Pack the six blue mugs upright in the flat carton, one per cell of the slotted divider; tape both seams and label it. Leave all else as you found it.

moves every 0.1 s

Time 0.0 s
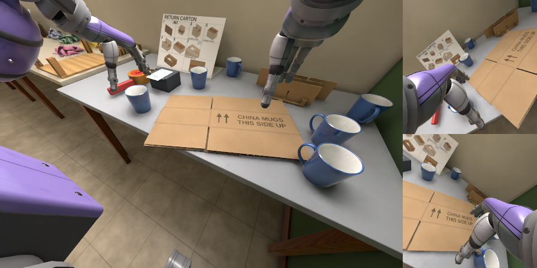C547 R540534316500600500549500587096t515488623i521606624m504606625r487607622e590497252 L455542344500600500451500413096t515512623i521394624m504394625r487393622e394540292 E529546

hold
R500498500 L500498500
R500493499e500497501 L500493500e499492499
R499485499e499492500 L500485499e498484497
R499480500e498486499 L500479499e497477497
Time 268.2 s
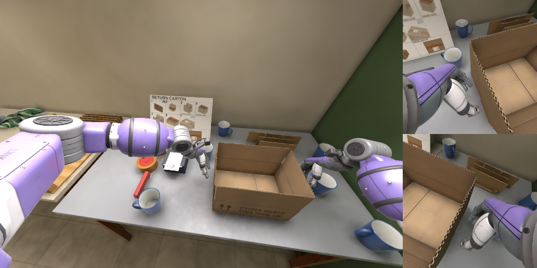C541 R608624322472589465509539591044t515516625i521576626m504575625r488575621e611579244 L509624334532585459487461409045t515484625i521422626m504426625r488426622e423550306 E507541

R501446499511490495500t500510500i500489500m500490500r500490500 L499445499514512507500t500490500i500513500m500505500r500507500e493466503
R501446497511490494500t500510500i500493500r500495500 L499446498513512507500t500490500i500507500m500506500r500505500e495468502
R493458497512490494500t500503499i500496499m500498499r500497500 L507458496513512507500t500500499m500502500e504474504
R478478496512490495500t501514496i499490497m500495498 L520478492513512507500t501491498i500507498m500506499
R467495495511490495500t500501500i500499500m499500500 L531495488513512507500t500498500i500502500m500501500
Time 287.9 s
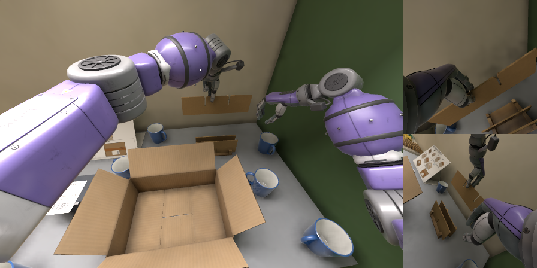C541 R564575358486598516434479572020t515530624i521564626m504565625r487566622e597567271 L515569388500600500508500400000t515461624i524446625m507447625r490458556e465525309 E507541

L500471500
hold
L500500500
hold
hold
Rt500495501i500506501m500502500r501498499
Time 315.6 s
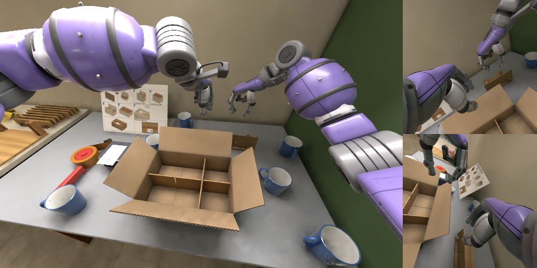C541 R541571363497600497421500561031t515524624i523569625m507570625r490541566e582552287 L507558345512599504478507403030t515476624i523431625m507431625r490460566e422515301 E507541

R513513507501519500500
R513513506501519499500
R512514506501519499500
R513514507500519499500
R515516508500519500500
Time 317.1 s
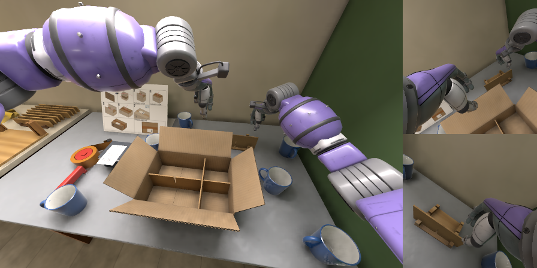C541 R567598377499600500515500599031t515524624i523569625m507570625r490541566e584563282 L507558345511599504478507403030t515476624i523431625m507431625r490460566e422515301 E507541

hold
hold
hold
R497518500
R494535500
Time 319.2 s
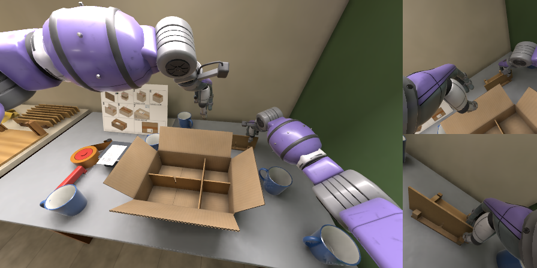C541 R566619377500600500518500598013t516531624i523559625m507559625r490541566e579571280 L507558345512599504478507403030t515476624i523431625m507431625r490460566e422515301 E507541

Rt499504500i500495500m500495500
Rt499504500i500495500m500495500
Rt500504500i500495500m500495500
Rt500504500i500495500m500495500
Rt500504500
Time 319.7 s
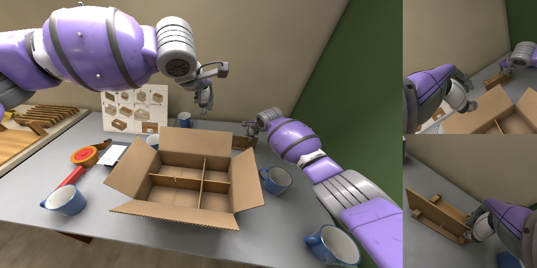C541 R566619377500600500518500598002t515535624i524552626m507552626r490541566e579571280 L507558345512599504478507403030t515476624i523431625m507431625r490460566e422515301 E507541

Rt500503499m499499499
Rt501508498i499496498m499497498r500500498
Rt502513495i498493497m499494496r500500497
Rt502514495
Rt502515495i498492497m500493497r500500497
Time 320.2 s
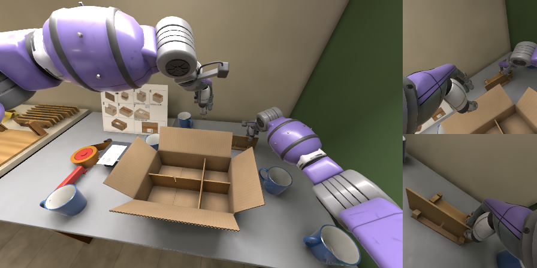C541 R566619377500600500518500598000t515537624i524551626m506551625r490541563e579571280 L507558345512599504478507403030t515476624i523431625m507431625r490460566e422515301 E507541

Rt501514495r500500497
hold
Rr500500497
hold
hold
Rr500501498
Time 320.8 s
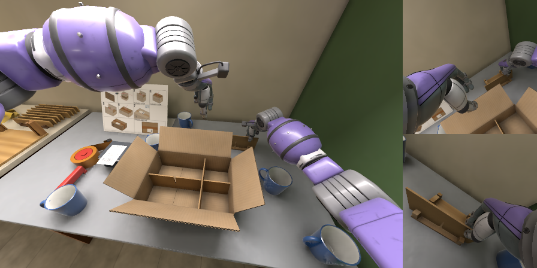C541 R566619377500600500518500598000t515537624i524551626m507551625r490541558e579571280 L507558345512599504478507403030t515476624i523431625m507431625r490460566e422515301 E507541

hold
hold
R500488500r500501499
R500475500
R500467500
R500463500e508485505
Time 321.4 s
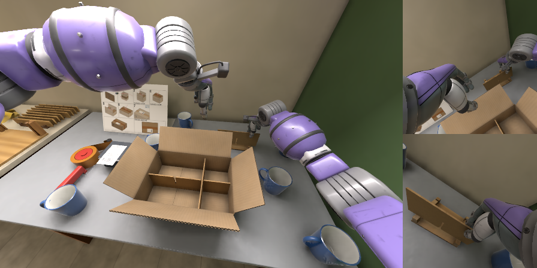C541 R566610377500600500518500598000t515537624i524551626m507551625r490543556e581569281 L507558345512599504478507403030t515476624i523431625m507431625r490460566e422515301 E507541

R500458500e508481506
R500452500
R500450500
R500451500
R500449501
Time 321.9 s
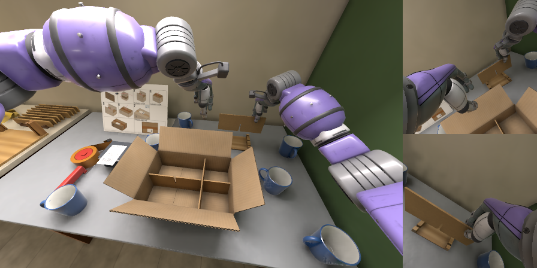C541 R566585377500600500518500598000t515537624i524551626m507551625r490543556e584558284 L507558345512599504478507403030t515476624i523431625m507431625r490460566e422515301 E507541

R500450500
R500450500
R500455500
R500472500
R500490500
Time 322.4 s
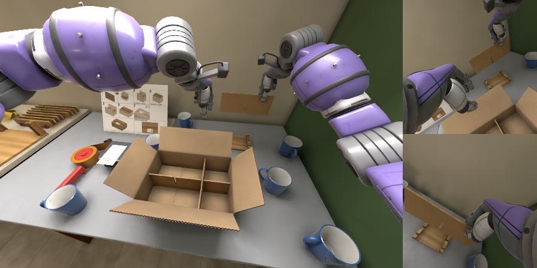C541 R566562377500600500518500598000t515537624i524551626m507551625r490543556e582546288 L507558345512599504478507403030t515476624i523431625m507431625r490460566e422515301 E507541

hold
hold
Re503497499
Rt502514496i497492497r500501499e508491498
Re512485496
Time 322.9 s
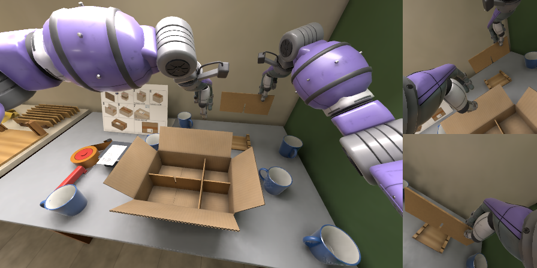C541 R566562377500600500518500598000t515537624i524551626m507551625r490543556e584544288 L507558345512599504478507403030t515476624i523431625m507431625r490460566e422515301 E507541

Re513481496
Re513480495
Re511480496
Re509479496
Re507479496
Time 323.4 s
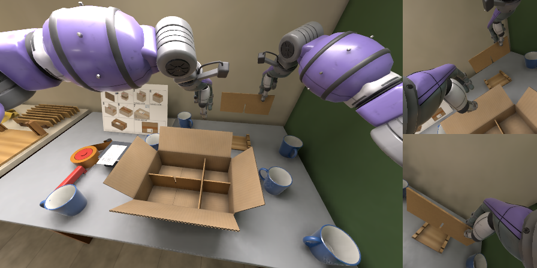C541 R566562377501600500518500598000t515537624i523551626m507551625r490544556e590533286 L507558345512599504478507403030t515476624i523431625m507431625r490460566e422515301 E507541

Re506477496
R500500500e504476496
Re502478496
Re500477497
Re499478497
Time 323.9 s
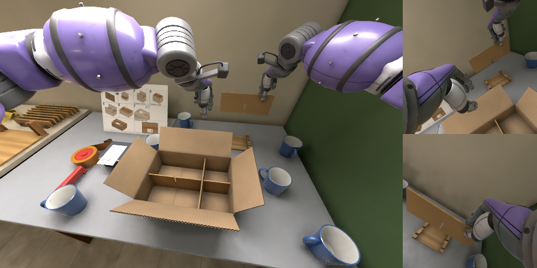C541 R566562377500600500518500598000t515537624i523551626m507551625r490544556e591521284 L507558345512599504478507403030t515476624i523431625m507431625r490460566e422515301 E507541

Re498478496
hold
R500499500
hold
hold
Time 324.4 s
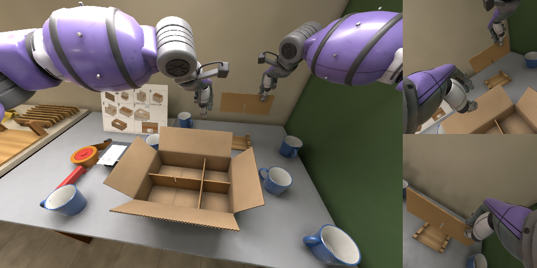C541 R566562377500600500518500598000t515537624i523551626m507551625r490544556e591516283 L507558345512599504478507403030t515476624i523431625m507431625r490460566e422515301 E507541

hold
hold
Re501506501
Re502513502
Re502518503
R500500500e501520503
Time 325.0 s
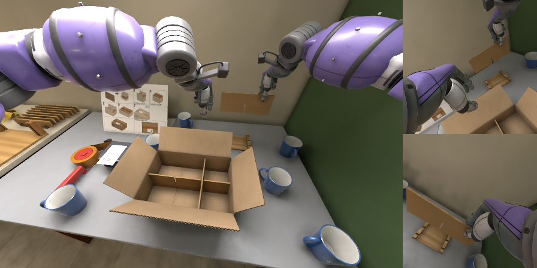C541 R566562377500600500518500598000t515537624i523551626m507551625r490544556e591520284 L507558345512599504478507403030t515476624i523431625m507431625r490460566e422515301 E507541

Re500521503
Re499520503
Re497521504
Re496520503
Re494520504
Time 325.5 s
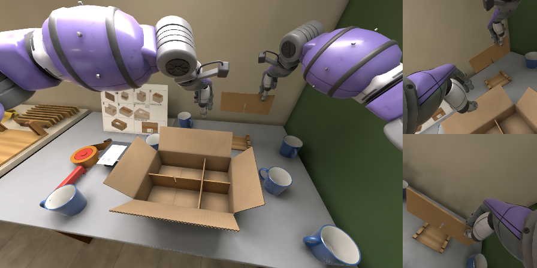C541 R566561377500600500518500598000t515537624i523551626m507551625r490544556e590531285 L507558345512599505478507403030t515476624i523431625m507431625r490460566e422515301 E507541

Re495516502
hold
hold
hold
hold
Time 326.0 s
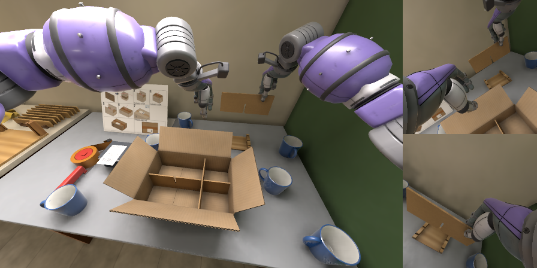C541 R566562377500600500518500598000t515537624i523551626m507551625r490544556e589535286 L507558345512599504478507403030t515476624i523431625m507431625r490460566e422515301 E507541

R486500493500493500500 L484495502503502498500
R472500485501485500500 L469491503507504496500
R465500481501482500500 L462489503508505496500
R466500482500482500500 L462489503508504496500
R467501482500481500500 L463489504508504496500
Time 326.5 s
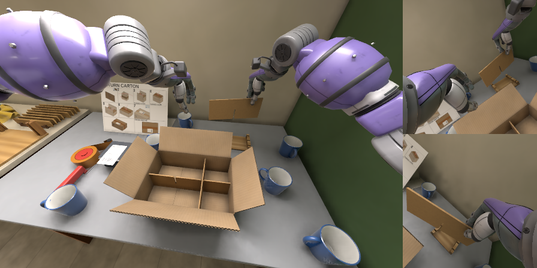C541 R551562369500600501490499599000t515537624i523551626m507551625r490544556e591538285 L491553347519597516472521406030t515476624i523431625m507431625r490460566e406519292 E507541

R467500483501482501500 L464490504507505496500e466508470
R466500482500482501500 L463490504507505496500e467507467
R466500482500482500500 L462489504508504495500
R466500482501481500500 L462489504508504495500
R466501482500481501500 L464490504508505496500
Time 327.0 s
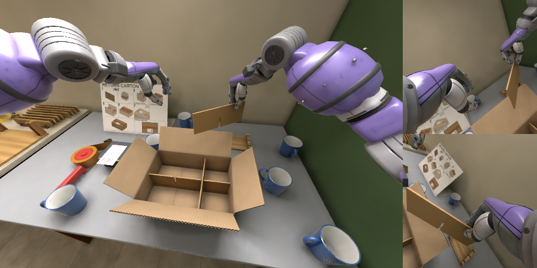C541 R533562360500600503457497590000t515537624i523551626m507551625r490544556e591541285 L472547350528592528467536413030t515476624i523431625m507431625r490460566e390524274 E507541

R464501481500482501500 L470491504506504497500
R461500480500482501500 L477493503505503497500
R458500478501482501500e489501506 L487497501
R455500476501482501500
R454500476500482500500
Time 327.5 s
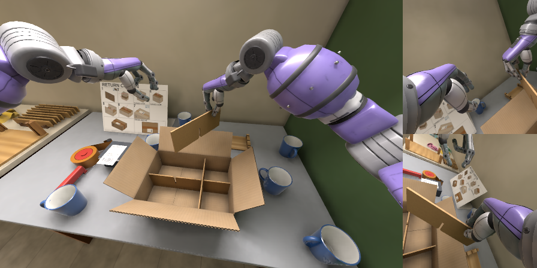C541 R510562348497600504430495571000t515537624i523551626m507551625r490544556e585543288 L463544351532589532465543417030t515476624i523431625m507431625r490460566e384527266 E507541

R454501476500482500500
R453500476500481501500 L500500501
R455502477500482501500
R462509480500485501500
R471519484500489501500i499493497m498492496
